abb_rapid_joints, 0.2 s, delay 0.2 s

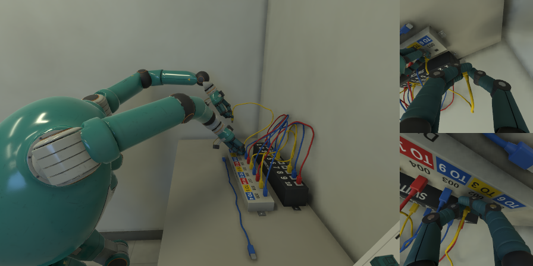R joints 137 4 -121 47 88 -60 -25, 696 110 56, 67 -17 -72, -12 93 -34, 0, tips 0 -9 144, 12 -6 141, -12 13 146. L joints 128 78 -93 82 -77 51 75, 711 277 186, 56 -25 -79, 64 73 22, 0, tips 0 10 144, 12 2 142, -12 -13 147. Torso joints 355. Base. Camera 226 -723 479, 29 90 -33, 95 -31 -1
T_ROB_R: MoveAbsJ [136.7,3.6,-121.5,46.8,87.9,-60.3,-24.5], vmax, fine, tool0;
T_ROB_R: g_MoveTo 0.0;
T_ROB_R: Set_thumb [0.0,-8.7,143.6];
T_ROB_R: Set_index [11.5,-6.0,141.4];
T_ROB_R: Set_middle [-11.5,13.1,145.8];
T_ROB_L: MoveAbsJ [127.9,78.5,-93.5,81.8,-76.6,51.0,75.3], vmax, fine, tool0;
T_ROB_L: g_MoveTo 0.0;
T_ROB_L: Set_thumb [0.0,10.3,144.5];
T_ROB_L: Set_index [11.5,2.0,142.1];
T_ROB_L: Set_middle [-11.5,-12.7,147.1];
Set_torso [354.8];
Set_base [0.0,0.0,0.0];

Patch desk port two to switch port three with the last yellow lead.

T_ROB_R: MoveAbsJ [136.9,3.8,-120.7,46.8,88.5,-61.2,-25.6], vmax, fine, tool0;
T_ROB_R: Set_thumb [0.0,20.0,124.9];
T_ROB_R: Set_index [11.5,-19.0,132.7];
T_ROB_R: Set_middle [-11.5,-14.2,132.7];
T_ROB_L: MoveAbsJ [128.0,78.5,-93.4,81.8,-76.5,51.0,75.2], vmax, fine, tool0;
T_ROB_L: Set_thumb [0.0,-1.1,140.1];
T_ROB_L: Set_index [11.5,2.8,141.7];
T_ROB_L: Set_middle [-11.5,6.5,137.8];
Set_base [0.1,0.0,0.0];
